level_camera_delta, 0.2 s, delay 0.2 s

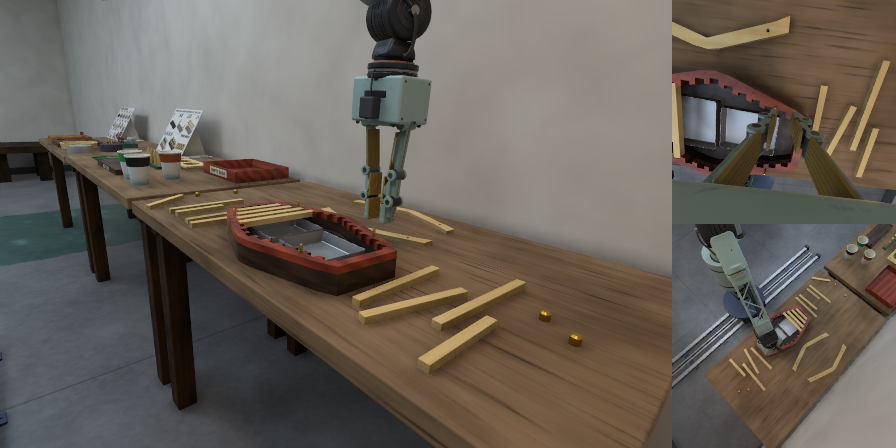R 93 185 731, -2 100 0, 64 2 -76, 28. Camera 307, 1 29 96, 100 -4 0

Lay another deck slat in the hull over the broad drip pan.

R569534449499498498500
